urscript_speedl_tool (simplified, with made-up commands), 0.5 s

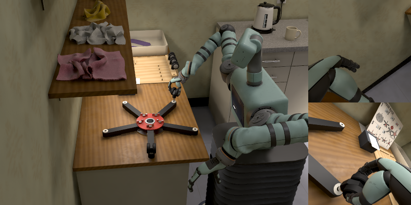R 124 1014 1723, 3 100 -1, -81 3 59, 38, tips 12 14 104, 20 65 105, 6 65 105. L 166 811 777, 0 100 0, 97 0 25, 81, tips 13 10 103, 18 -89 104, 3 -90 105. Base. Camera 1123, 0 54 84, 100 0 0

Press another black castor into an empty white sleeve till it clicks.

right: speedl(in_tool([0.001, 0.001, 0.006, 0.00, 0.00, 0.01]), a=5)
right: rq_move(181)
right: set_thumb([0.000, 0.000, 0.000])
right: set_index([0.000, 0.000, 0.000])
right: set_middle([0.000, 0.000, 0.000])
left: speedl(in_tool([0.000, 0.000, 0.000, 0.00, 0.00, 0.00]), a=5)
left: rq_move(0)
left: set_thumb([0.000, 0.000, 0.000])
left: set_index([0.000, 0.000, 0.000])
left: set_middle([0.000, 0.000, 0.000])
set_base([0.000, 0.000, 0.000])
